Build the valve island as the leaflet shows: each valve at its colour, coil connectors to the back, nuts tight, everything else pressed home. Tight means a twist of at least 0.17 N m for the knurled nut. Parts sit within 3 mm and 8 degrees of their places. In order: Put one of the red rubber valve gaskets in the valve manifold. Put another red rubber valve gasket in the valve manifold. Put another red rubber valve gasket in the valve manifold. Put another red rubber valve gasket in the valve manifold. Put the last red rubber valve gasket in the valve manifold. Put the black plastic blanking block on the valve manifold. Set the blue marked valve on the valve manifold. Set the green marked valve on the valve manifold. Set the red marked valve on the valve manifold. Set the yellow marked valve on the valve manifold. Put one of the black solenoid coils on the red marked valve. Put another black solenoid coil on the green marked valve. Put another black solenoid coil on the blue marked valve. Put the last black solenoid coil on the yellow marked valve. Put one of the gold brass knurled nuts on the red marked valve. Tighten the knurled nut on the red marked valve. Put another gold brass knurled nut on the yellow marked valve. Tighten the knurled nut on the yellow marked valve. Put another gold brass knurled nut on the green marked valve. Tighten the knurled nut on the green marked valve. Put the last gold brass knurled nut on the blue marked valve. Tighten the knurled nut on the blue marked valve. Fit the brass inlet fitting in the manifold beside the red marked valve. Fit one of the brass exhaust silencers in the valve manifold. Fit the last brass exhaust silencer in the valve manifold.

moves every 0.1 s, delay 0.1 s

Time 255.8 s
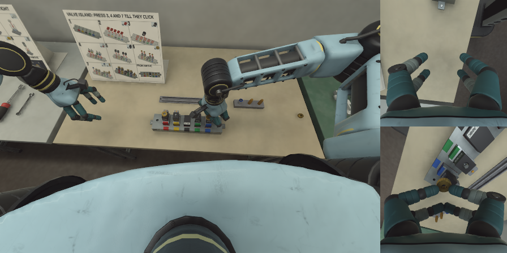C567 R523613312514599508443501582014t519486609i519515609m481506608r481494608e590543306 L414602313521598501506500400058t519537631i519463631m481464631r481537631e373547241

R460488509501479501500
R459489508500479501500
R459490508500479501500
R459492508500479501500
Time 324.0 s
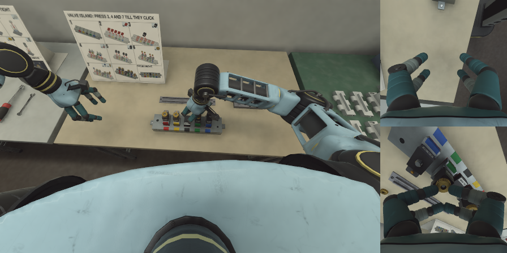C567 R507621318490599512427500432014t519485608i519515608m481507609r481493609e586583298 L414603313522598502506500400058t519537631i519463631m481464631r481537631e373547241

R499500497500481500500t500492501i500510501m500514500r500486500
R497499494500464500500t500497501i500508501
R496499491500447500500t500499500i500502500
R497499489500434500500i500499500
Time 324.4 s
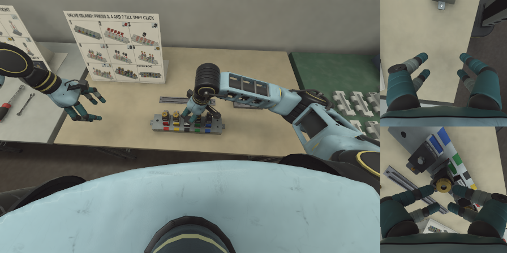C567 R506621317488599510439500421029t519478609i519523609m481517609r481483609e587582298 L414603313522598502506500400058t519537631i519463631m481464631r481537631e373547241

R499500487500426500500
R501499486500423501500
R504499486500421501500
R506499487500421501500
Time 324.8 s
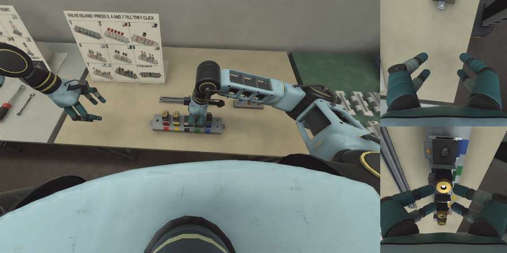C567 R505621313485599499509500400027t519478609i519522609m481521609r481479609e588578300 L414603313522598502506500400058t519537631i519463631m481464631r481537631e373547241

R509500489500421500500
R511500490500421500500
R513500492500421500500
R514499495500421500500
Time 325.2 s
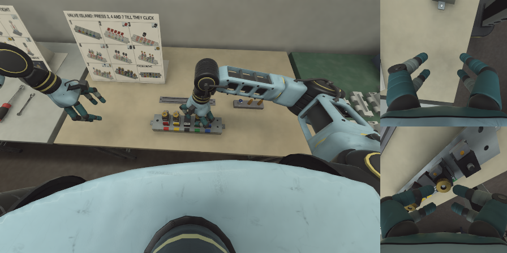C567 R508621309492599487587500450027t519478609i519522609m481521609r481479609e587574302 L414603313522598502506500400058t519537631i519463631m481464631r481537631e373547241

R515499498499421500500
R515499502500421500500
R514500504500420500500
R512500507500420500500
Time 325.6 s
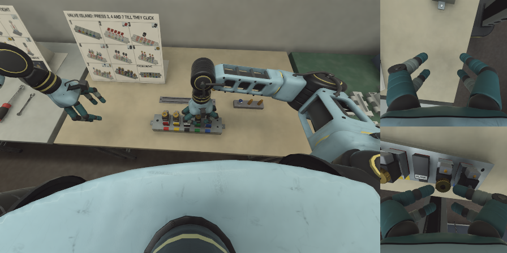C567 R512621309505599485594500533027t519478609i519522609m481521609r481479609e585570305 L414603313522598502506500400058t519537631i519463631m481464631r481537631e373547241

R510499509500421499500
R508499511500421499500
R506499512500421499500
R503499512500421500500
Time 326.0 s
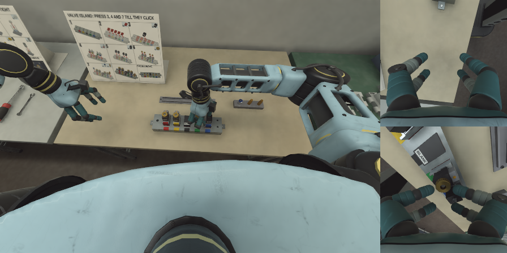C567 R515621311514599493546500589027t519478609i519522609m481521609r481479609e583567306 L414603313522598502506500400058t519537631i519463631m481464631r481537631e373547241

R500500512500421500500
R497500511500423500500
R495500510500428500500
R495499508500442500500
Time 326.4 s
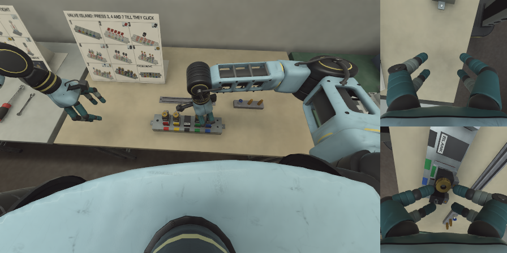C567 R515621316515599506463500593027t519478609i519522609m481521609r481479609e584562308 L414603313522598502506500400058t519537631i519463631m481464631r481537631e373547241

R496499504500458500500
R498499502501475500500
hold
hold
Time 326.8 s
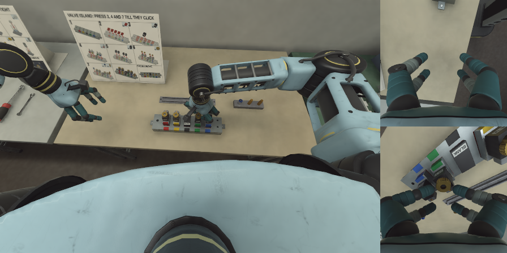C567 R513621318510599513420500559027t519478609i519522609m481521609r481479609e584559308 L414603313522598502506500400058t519537631i519463631m481464631r481537631e373547241

R501500499500499500500
hold
hold
Rt500505500i500495500m500495500r500505500
hold
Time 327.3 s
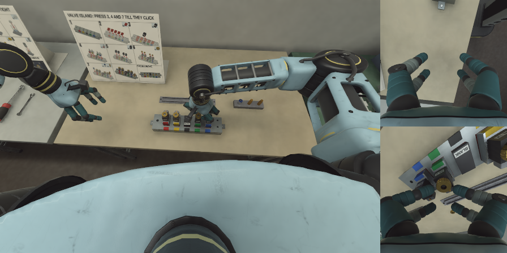C567 R513621318509599513418500558027t519478609i519522609m481521609r481479609e584559308 L414603313522598502506500400058t519537631i519463631m481464631r481537631e373547241

Rt500505500
Rt500505500i500495500m500495500r500505500
Rt500505500i500495500m500495500r500505500
Rt500499500i500501500
